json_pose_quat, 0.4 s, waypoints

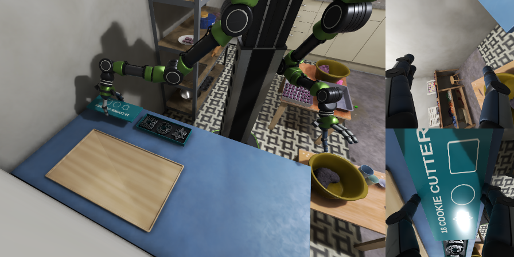R 83 -853 873, 0 -1 -100, -93 38 0, 115, tips 0 -66 146, 12 66 147, -12 66 147. L 421 273 942, 94 14 -32, -31 -5 -95, 126, tips 0 75 145, 12 -74 147, -12 -74 147. Base. Camera 869 -416 1612, -64 3 -77, 2 100 1
{"right": {"position": [0.083, -0.853, 0.873], "rotation": [0.003, 0.557, -0.831, 0.002], "gripper": 0.115, "thumb": [0.000, -0.066, 0.146], "index": [0.012, 0.066, 0.147], "middle": [-0.012, 0.066, 0.147]}, "left": {"position": [0.421, 0.273, 0.942], "rotation": [0.444, -0.615, 0.530, -0.381], "gripper": 0.126, "thumb": [0.000, 0.075, 0.145], "index": [0.012, -0.074, 0.147], "middle": [-0.012, -0.074, 0.147]}, "base": [0.000, 0.000, 0.000]}

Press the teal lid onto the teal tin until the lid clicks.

{"right": {"position": [0.196, -0.716, 0.892], "rotation": [-0.002, 0.547, -0.837, 0.000], "gripper": 0.101, "thumb": [0.000, -0.038, 0.149], "index": [0.012, 0.044, 0.151], "middle": [-0.012, 0.044, 0.150]}, "left": {"position": [0.421, 0.273, 0.941], "rotation": [0.443, -0.615, 0.530, -0.381]}}
